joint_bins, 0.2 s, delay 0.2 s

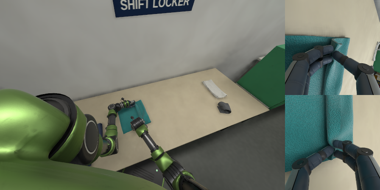R joints -58 9 83 2 -77 88, 418 165 833, 64 -13 -76, 59 -54 60, 0, tips 0 -6 143, 12 9 145, -12 8 145. L joints 34 3 73 92 -70 69, 571 317 833, 63 -37 -68, 49 -48 72, 0, tips 0 8 143, 12 -7 144, -12 -7 144. Torso joints 688. Base. Head 22 52. Camera 103 30 1686, 57 23 -79, 37 -93 0

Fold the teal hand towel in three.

126 129 127 125 128 130 38 128 124 129 128 131 129 128 132 129 125 126 136 115 133 137 38 128 132 129 128 125 128 128 125 128 128 128 128 128 128 128
